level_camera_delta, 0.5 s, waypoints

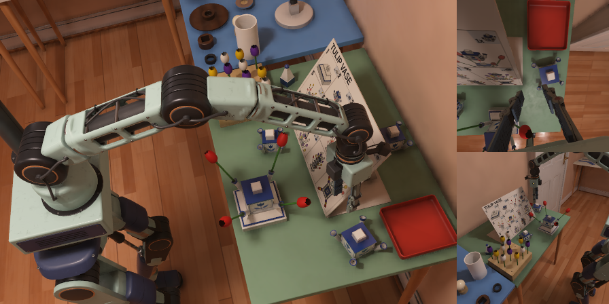R 151 1097 588, -1 100 -6, 47 -5 -88, 48. Base. Camera 1212, -11 82 56, 99 13 0

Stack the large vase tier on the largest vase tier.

R533553441512504491500 B500500500
